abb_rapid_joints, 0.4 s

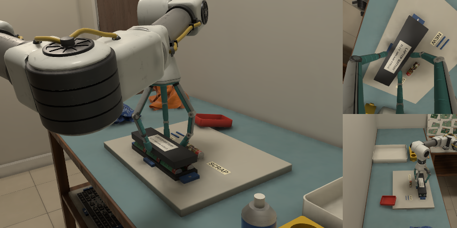R joints -42 77 59 119 -94 101 -142, 345 -449 64, 0 0 -100, 94 -34 0, 70, tips 0 -46 199, 34 21 199, -34 20 199. Torso joints 255. Base. Camera -210 -922 372, 73 60 -31, 62 -78 -5
MoveAbsJ [-42.4,76.8,58.7,119.1,-94.0,101.4,-142.1], vmax, fine, tool0;
g_MoveTo 70.5;
Set_thumb [0.0,-46.4,199.1];
Set_index [34.0,20.5,198.9];
Set_middle [-33.5,19.6,199.0];
Set_torso [254.7];
Set_base [0.0,0.0,0.0];

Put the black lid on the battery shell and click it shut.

MoveAbsJ [-42.6,77.0,57.9,118.9,-94.0,100.6,-142.5], vmax, fine, tool0;
g_MoveTo 55.5;
Set_thumb [0.0,-31.6,197.2];
Set_index [28.4,8.9,197.1];
Set_middle [-30.9,11.5,198.0];
Set_base [0.1,0.0,0.0];
